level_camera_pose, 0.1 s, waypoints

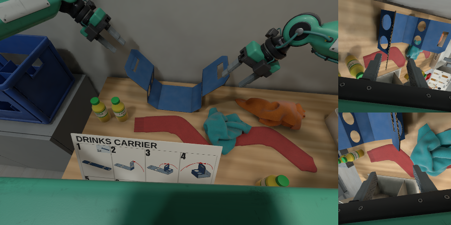R 222 403 407, -49 87 7, 86 50 -11, 70. L -203 389 575, 63 77 -8, 77 -64 -10, 50. Base. Camera 680, 0 83 56, 100 0 0
R556601352451587507586550489070 L449597394563577492577436490050 B500500500

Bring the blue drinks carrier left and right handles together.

R556601352451587507586549489110 L447603393562578492577437491010
